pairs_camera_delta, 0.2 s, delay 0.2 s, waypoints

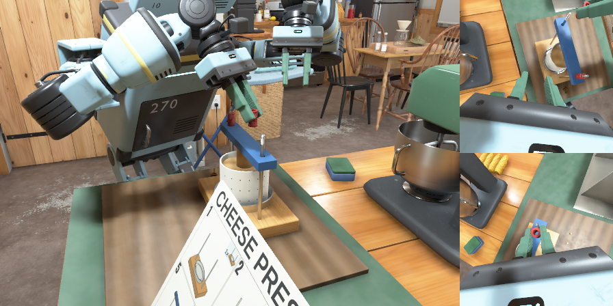R 41 -74 651, 48 87 -1, -61 33 -72, 16. L 150 -165 802, -6 99 -9, -99 -5 13, 34. Base. Camera 476, 0 -91 -42

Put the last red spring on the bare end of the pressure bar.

R: position x=+11 y=+7 z=-7 grip=-16 | L: position x=-1 y=+0 z=+0 | base forward=+0 left=+0 turn_left=+0.0
